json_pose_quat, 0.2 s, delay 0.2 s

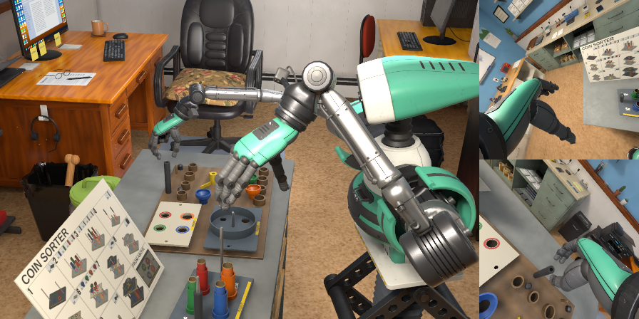R 590 -500 150, 0 1 -100, 100 3 0, 32, tips 15 23 125, 24 70 126, 7 70 126, -10 40 66, -22 39 59. L 425 330 480, 0 -1 -100, -96 -26 0, 96, tips 15 12 123, 21 -106 124, 4 -106 125, -13 -107 122, -28 -104 102. Base. Camera 548 1185 977, -10 -89 -45, -99 11 1
{"right": {"position": [0.590, -0.500, 0.150], "rotation": [0.003, -0.698, -0.716, -0.001], "gripper": 0.032, "thumb": [0.015, 0.023, 0.125], "index": [0.024, 0.070, 0.126], "middle": [0.007, 0.070, 0.126], "ring": [-0.010, 0.040, 0.066], "little": [-0.022, 0.039, 0.059]}, "left": {"position": [0.425, 0.330, 0.480], "rotation": [0.002, 0.795, -0.607, 0.003], "gripper": 0.096, "thumb": [0.015, 0.012, 0.123], "index": [0.021, -0.106, 0.124], "middle": [0.004, -0.106, 0.125], "ring": [-0.013, -0.107, 0.122], "little": [-0.028, -0.104, 0.102]}, "base": [0.000, 0.000, 0.000]}

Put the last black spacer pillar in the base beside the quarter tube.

{"right": {"position": [0.589, -0.500, 0.145], "rotation": [0.002, -0.699, -0.715, 0.000], "index": [0.024, 0.071, 0.126], "ring": [-0.010, 0.040, 0.065], "little": [-0.021, 0.038, 0.059]}, "left": {"position": [0.425, 0.331, 0.480]}}
